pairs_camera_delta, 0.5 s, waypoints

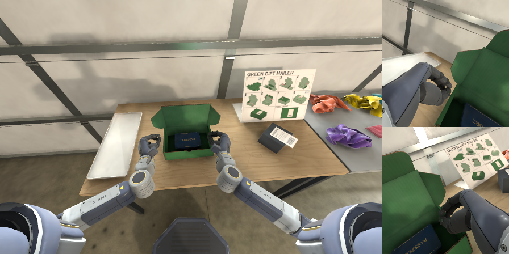R 93 46 639, -53 -21 82, 72 -62 30, 0, tips 17 42 123, 24 56 125, 6 51 124, -10 41 61, -21 40 55. L -152 56 628, 43 -26 86, 80 55 -24, 0, tips 18 -46 122, 24 -56 126, 6 -50 123, -10 -42 58, -22 -41 52. Base. Head 0 49. Camera 1400, 0 -66 -75

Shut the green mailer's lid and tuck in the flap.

R: position x=+60 y=-53 z=-50 rotation rx=-11.1 ry=-2.4 rz=-4.9 grip=+35 thumb thumb_x=-2 thumb_y=-20 thumb_z=+1 index index_x=+0 index_y=+15 index_z=+0 middle middle_x=+0 middle_y=+20 middle_z=+1 ring ring_x=+0 ring_y=-1 ring_z=+5 little little_x=+0 little_y=-1 little_z=+4 | L: position x=-43 y=-53 z=-54 rotation rx=-11.7 ry=+2.4 rz=+2.9 grip=+34 thumb thumb_x=-3 thumb_y=+24 thumb_z=+3 index index_x=+0 index_y=-16 index_z=-1 middle middle_x=+1 middle_y=-22 middle_z=+3 ring ring_x=+0 ring_y=+2 ring_z=+8 little little_x=+1 little_y=+2 little_z=+7 | base forward=+0 left=+0 turn_left=+0.0 | head pan=+0.1 tilt=+0.0
